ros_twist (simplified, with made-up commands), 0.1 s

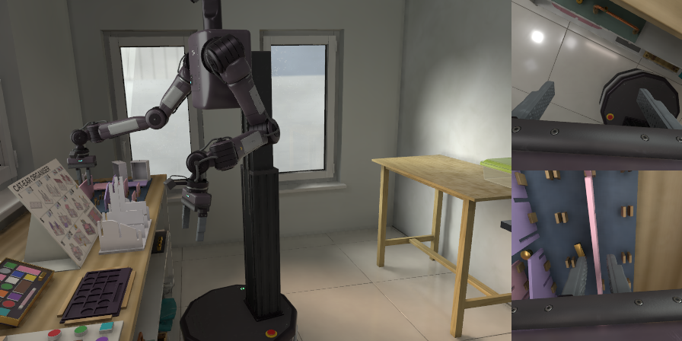R 588 -385 842, 0 0 -100, 98 -18 0, 26. L 245 370 833, 17 3 -99, 17 -99 0, 110. Base. Camera 422 1420 1251, -34 -92 -22, -94 35 -3

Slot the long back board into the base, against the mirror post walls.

right_twist: {linear: {x: 0.001, y: 0.001, z: -0.016}, angular: {x: 0.00, y: 0.00, z: 0.00}}
right_gripper: {position: 0.026}
left_twist: {linear: {x: 0.000, y: 0.000, z: 0.000}, angular: {x: 0.00, y: 0.00, z: 0.00}}
left_gripper: {position: 0.110}
cmd_vel: {linear: {x: 0.000, y: 0.000}, angular: {z: 0.00}}
